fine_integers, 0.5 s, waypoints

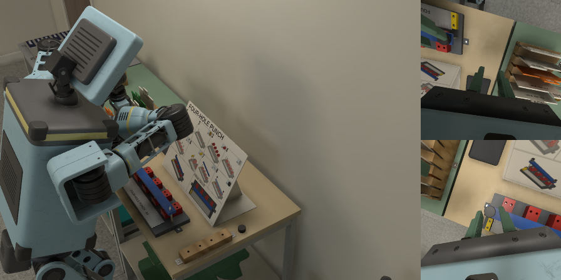R 299 156 132, 39 24 -89, 52 -85 0, 35. L 335 298 180, 1 -1 -100, 1 100 -1, 30. Base. Camera -164 -1276 1280, 40 69 -60, 85 -52 -4
29941,15557,13236,-28229,-7995,-6821,3538,33548,29761,18028,112,31280,-86,2965,0,0,0

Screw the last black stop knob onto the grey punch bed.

33809,6514,17067,-30199,-3698,-5808,4038,33542,29731,18008,112,31283,-81,2965,46,-20,-2
